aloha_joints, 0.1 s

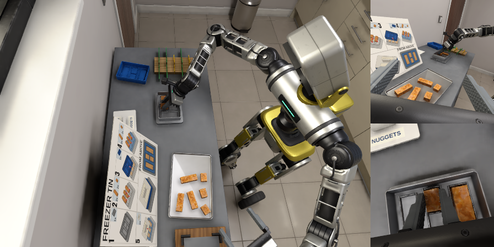R joints 46 72 -60 118 -137 72 69, 462 -349 46, 50 -17 -85, -32 -95 0, 24. L joints 24 41 7 87 123 -90 111, 453 261 220, 16 -99 -7, -99 -15 -8, 110. Torso joints 428. Base. Camera 701 256 1028, -26 -42 -87, -91 40 8
[0.411, 0.714, 0.119, 1.525, 2.152, -1.578, 1.942, 1.00, 0.809, 1.248, -1.053, 2.064, -2.387, 1.249, 1.199, 0.22, 0.428, 0.000, 0.000, 0.000]

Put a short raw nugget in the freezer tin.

[0.411, 0.714, 0.119, 1.525, 2.152, -1.578, 1.942, 1.00, 0.805, 1.246, -1.055, 2.055, -2.384, 1.241, 1.191, 0.35, 0.428, 0.000, 0.000, 0.000]
